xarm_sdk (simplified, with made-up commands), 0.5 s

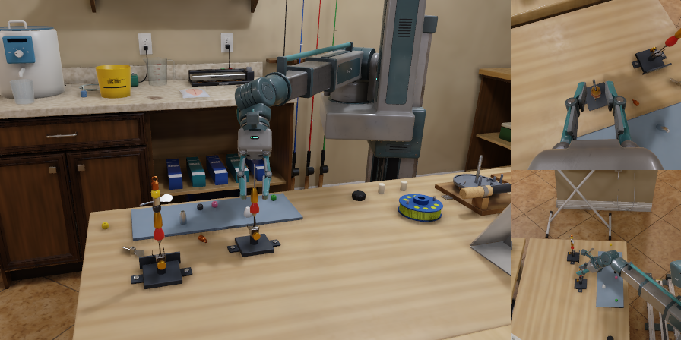R 332 794 130, -6 69 -72, 100 8 0, 32. Base. Camera 263 1637 496, 7 -93 -35, -100 -8 1
arm.set_servo_cartesian([332.3, 794.0, 130.0, -179.9, -43.9, 94.5])
arm.set_gripper_position(283)
base.move(0.0, 0.0, 0.0)

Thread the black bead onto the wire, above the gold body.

arm.set_servo_cartesian([397.6, 705.7, 112.5, -179.9, -44.0, 85.1])
